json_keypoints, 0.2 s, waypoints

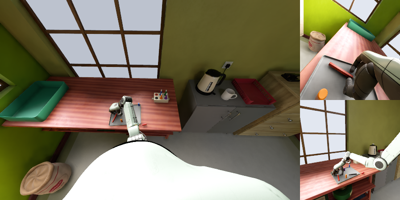R 660 136 804, -4 8 -100, 55 83 4, 11, tips 22 35 129, 24 77 131, 8 53 89, -13 49 80. Camera 101 -23 1650, 59 -19 -79, -30 -95 0
{"arm": {"points": [664.5, 126.3, 923.3, 651.4, 123.1, 803.1, 668.3, 148.5, 804.5], "thumb": [22.4, 35.2, 128.5], "index": [23.5, 77.1, 130.8], "middle": [7.8, 52.6, 89.3], "ring": [-13.5, 48.6, 79.8]}}

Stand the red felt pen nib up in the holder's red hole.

{"arm": {"points": [664.8, 126.4, 918.8, 651.6, 122.9, 798.5, 668.6, 148.6, 799.9], "thumb": [22.5, 35.2, 128.5], "index": [23.5, 77.0, 130.7], "middle": [7.8, 52.7, 89.5], "ring": [-13.5, 48.5, 79.9]}}
